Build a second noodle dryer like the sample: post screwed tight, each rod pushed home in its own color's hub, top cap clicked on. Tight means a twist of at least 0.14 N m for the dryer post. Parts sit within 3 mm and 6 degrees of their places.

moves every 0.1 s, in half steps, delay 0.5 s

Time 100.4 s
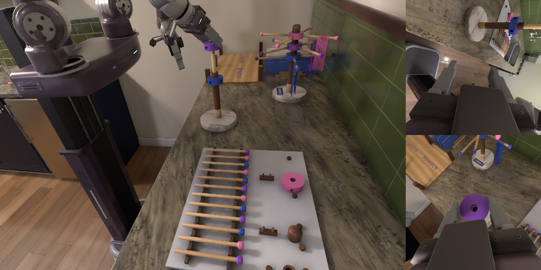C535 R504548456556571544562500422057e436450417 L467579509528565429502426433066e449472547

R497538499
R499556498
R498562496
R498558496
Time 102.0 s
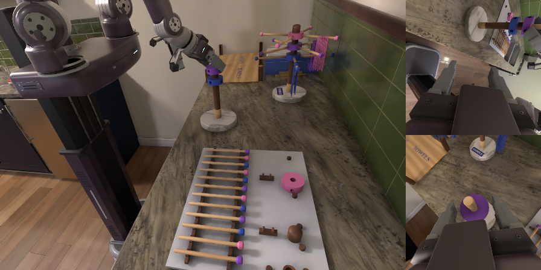C535 R504568456555571544562500422074e446463421 L467579509528565429502426433066e449472547

R463490466500502500500
R452490449500504500500
R460498432500510500500
R477508416500518500463
R501520402500528500500
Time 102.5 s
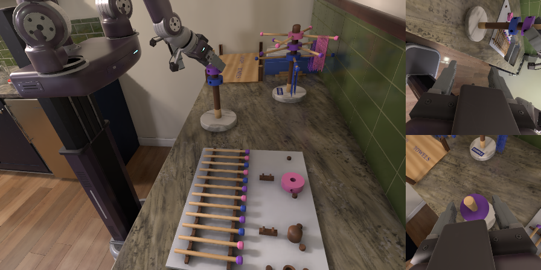C535 R503567455555571544562500422074e445462420 L468579509528565429502426433066e449472547

R516530391501536502500
R527534384500540500500
R528536382498542501500
R527534380498542501500
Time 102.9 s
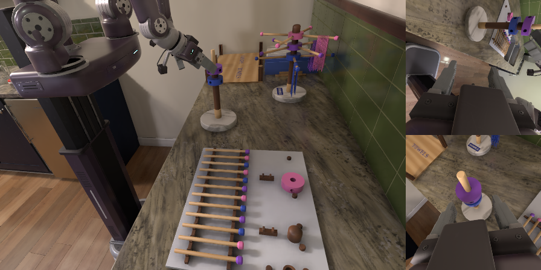C535 R495566444558571541558500419074e442460414 L467579509528565429502426433066e449472547

R525534381498540501500
R523534381498540501500
R523536381498540501500
R523536381497538499500
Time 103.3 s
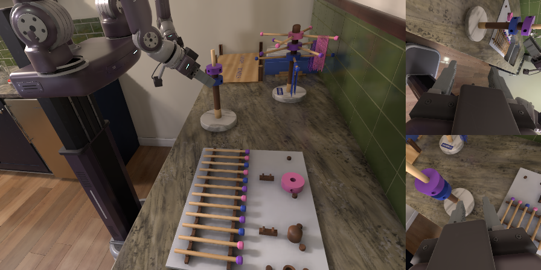C535 R499573421566571526536501407037e447465404 L467579509528565429502426433066e449472547

R524534383497536499500
R524534383500534500500
R521534382500534500500
R521534382498534501500
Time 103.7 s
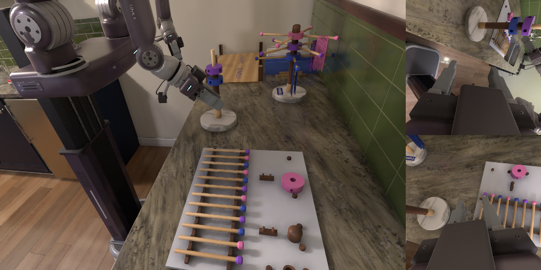C535 R505580397570571507509501400037e452472394 L467579509528565429502426433066e449472547

R522534384498532501500
R523532386497530499500
R521532387499528498500
R519534387500526500500
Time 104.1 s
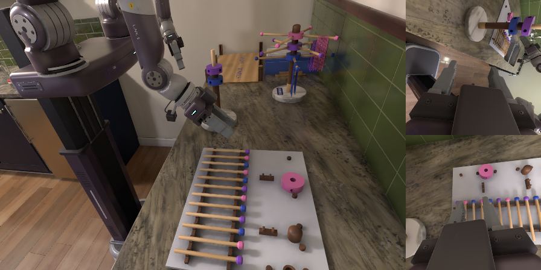C535 R510588372569571490484501401037e455481383 L467579509528565429502426433066e449472547

R519534387498526501500
R519532387497524499500
R520532389499524498500
R520530394500522500500
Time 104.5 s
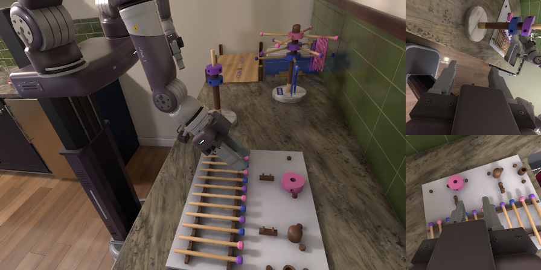C535 R516596348565571474463500407037e458491373 L468579508528565429502426433066e449472547

R517528403500518500500
R512520427497514499500
R506512454497510499500
R501504478
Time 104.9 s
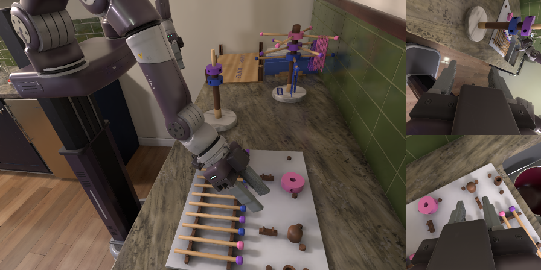C535 R521603324560571464448500415037e459503363 L467579508528565429502426433066e449472547

hold
hold
hold
R505508496
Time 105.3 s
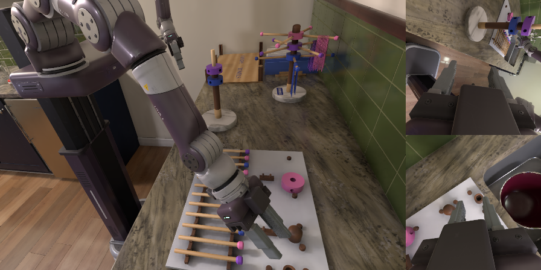C535 R525609306556571457438500421037e459514358 L467579508528565429502426433066e449472547

R509518492
R512530488
R512534488
R509532490
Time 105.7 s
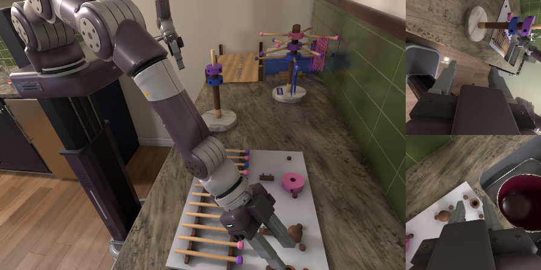C535 R525610305555571456437500422037e459515358 L467579508528565429502426433066e449472547

R504526494
R501518497
R500510500
hold
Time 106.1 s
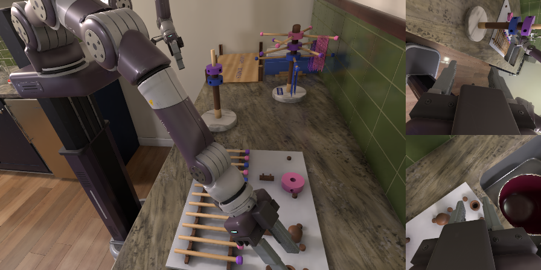C535 R527615303555571456437500422037e460523358 L467579508528565429502426433066e449472547

hold
hold
R497498499500500500481
hold
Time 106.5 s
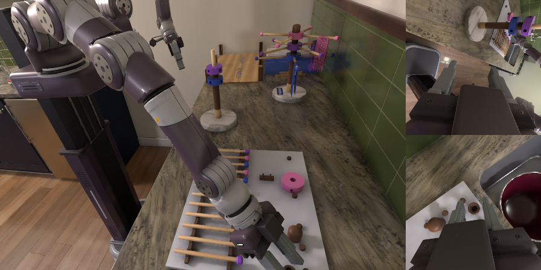C535 R528620301555571456437500422037e460529358 L467579508528565429502426433066e449472547

hold
hold
hold
hold
R498484501500500500490
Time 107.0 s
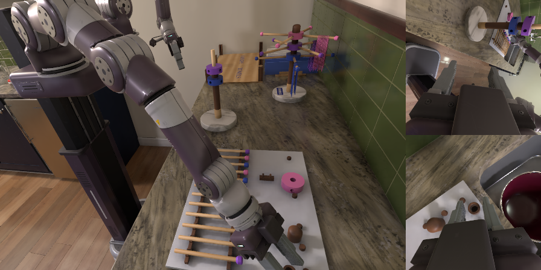C535 R529620301555571455437500422025e459530358 L467579508528565429502426433066e449472547

R498468505
R494450518500498500500
R489440535500496500500
R487436560500492500500
R483444583502488499500
R482446599503486501500
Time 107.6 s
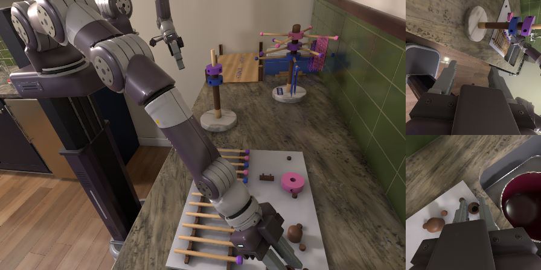C535 R529618301555571455437500422024e460526358 L467579508528565429502426433066e449472547

R480448605501484502500
R480450606500482500500
R480450606500482500500
R480450606503480501500
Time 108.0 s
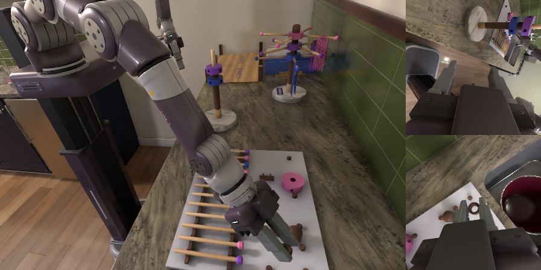C535 R527606311557570457440500420024e460508362 L467579508528565429502426433066e449472547

R479450609503478501500
R479450609500478500500
R479448609500478500500
R479448609502476499500
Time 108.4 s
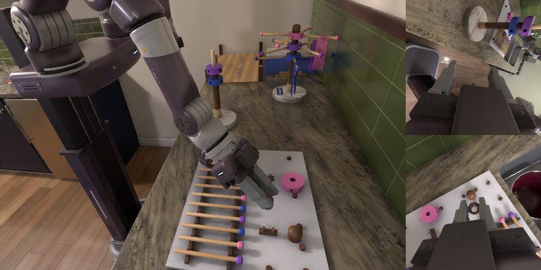C535 R522595333562570464450500413024e459492372 L467579508528565429502426433066e449472547

R479450609503474501500
R479450609501474502500
R478450607500474500500
R478450607502472499500
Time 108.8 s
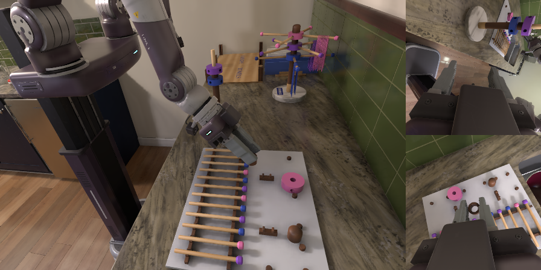C535 R518584356566570473463499407024e455478383 L467579508528565429502426433066e449472547

R477448610502470499500
R477448610502470499500
R477450610503468501500
R477448610503466501500
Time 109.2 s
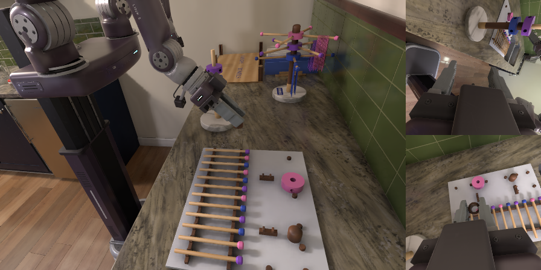C535 R514574379569571485480499402024e449467395 L468579509528565429502426433066e449472547

R477448610500466500500
R476448611500468500500
R476448611503468501500
R477452608503468501500
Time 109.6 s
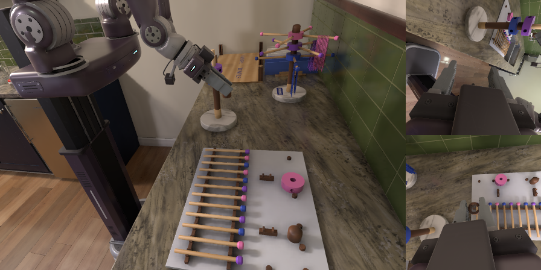C535 R509563402571570500500499400024e440458404 L467579509528565429502426433066e449472547

R481456602503470501500
R488466590503476501500
R496480578502482499500
R503496564500488500500
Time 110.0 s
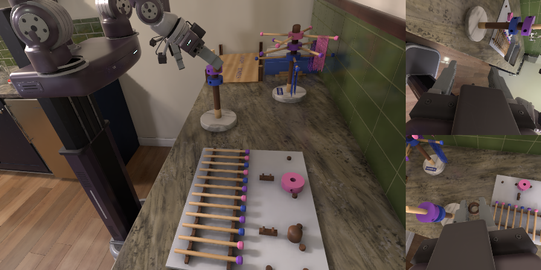C535 R505552426569570515523499403024e430451411 L467579509528565429502426433066e449472547

R510504548
R509508531502496499500
R506506519502498499500
hold
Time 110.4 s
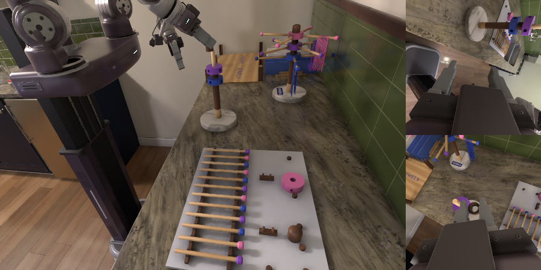C535 R502544446565571528540500408024e426448415 L467579509528565429502426433066e449472547

hold
hold
hold
hold
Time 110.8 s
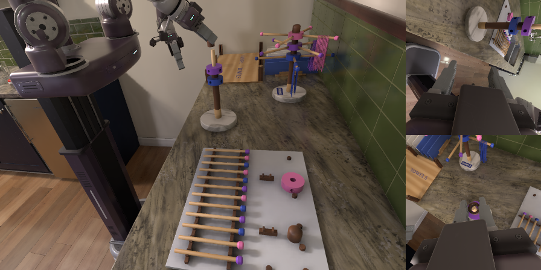C535 R504545455564571531544500410024e429450418 L467579509528565429502426433066e449472547

R500502500
R502508499
R501510497
R499510498
R497510499
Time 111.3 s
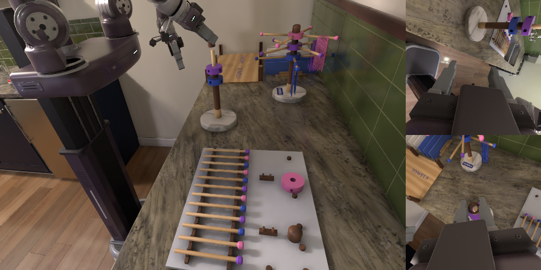C535 R504546456564570531544500410024e429450419 L467579509528565429502426433066e449472547

R497510497
R497506497
hold
hold
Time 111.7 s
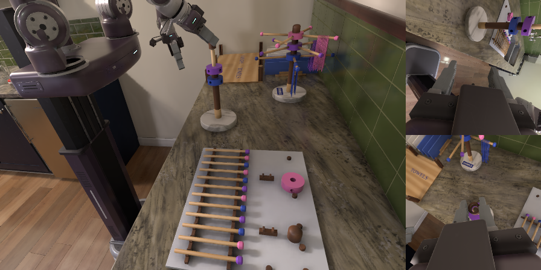C535 R505548456564571531544500410024e431451419 L467579509528565429502426433066e449472547

R499520498
R499544498
R498554496
R498552496
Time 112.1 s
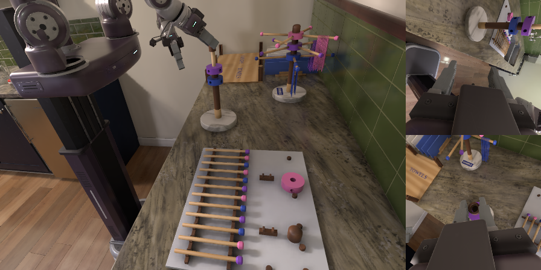C535 R504549456564571531544500410024e432452420 L467579509528565429502426433066e449472547

R497536497
R497518497
hold
R497500497500500500517
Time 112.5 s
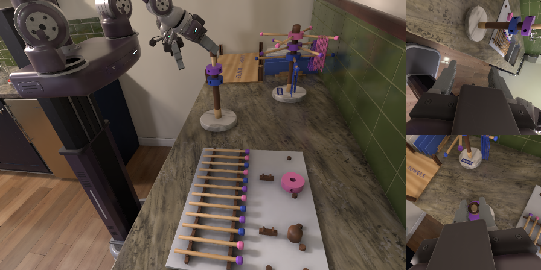C535 R505557456564571531544500410024e436456422 L467579509528565429502426433066e449472547

hold
hold
hold
hold
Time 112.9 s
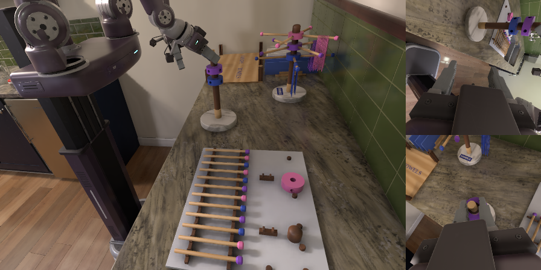C535 R505562456564570531544500410024e439460424 L467579509528565429502426433066e449472547

hold
R483494490
R470488480500502500500
R467486460500506500500
R475486437500512500500
R503496416500520500500
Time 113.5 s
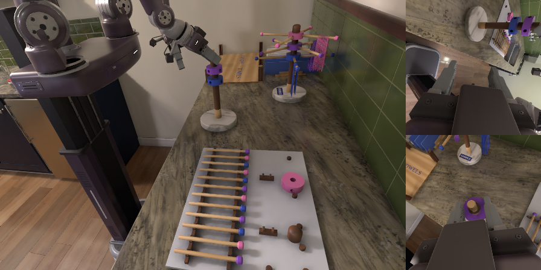C535 R505562456564571531544500410041e439460424 L467579509528565429502426433066e449472547

R532510402500528500527
R551528395500530500500
R555542396500530500500
R554552398498530501500
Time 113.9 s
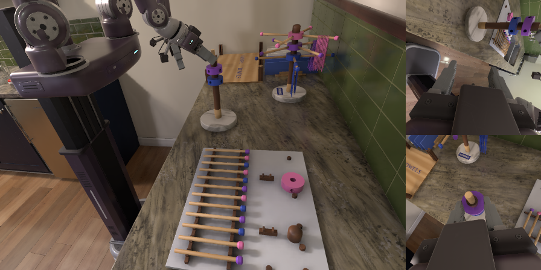C535 R499560450564571529541500409041e435456420 L467579509528565429502426433066e449472547

R553560399497530499500
R551564400499528498500
R550564398499526498500
R549562401500524500500
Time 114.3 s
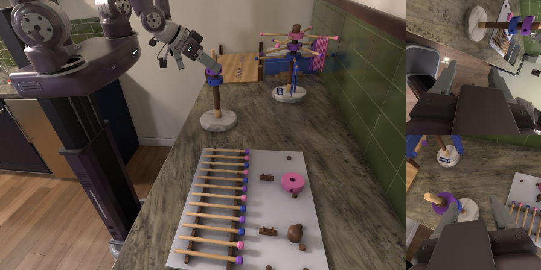C535 R506564430569571518524501403068e442460413 L467579509528565429502426433066e449472547

R548564399500524500500
R549564401497524499500
R550562403497522499500
R548562403500520500500
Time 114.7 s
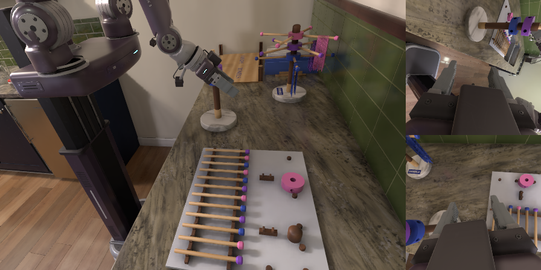C535 R518577409571571503504501400068e455473405 L467579509528565429502426433066e449472547

R547562402499520498500e540574450 Le499500498
R544562405499518498500
R543558412500516500500
R533542434500512500500
